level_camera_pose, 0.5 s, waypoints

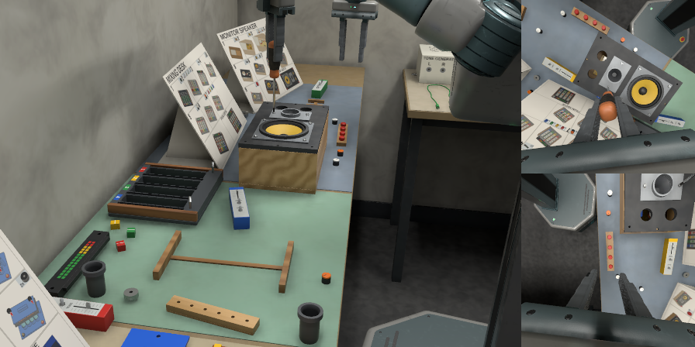R 280 419 1748, 0 100 0, -94 0 35, 46. L 42 375 1573, 0 100 0, 46 0 -89, 29. Base. Camera 1451, 0 42 91, 100 -1 0
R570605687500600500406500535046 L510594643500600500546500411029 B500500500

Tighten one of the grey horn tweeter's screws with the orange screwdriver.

L510594643500600500435500424000
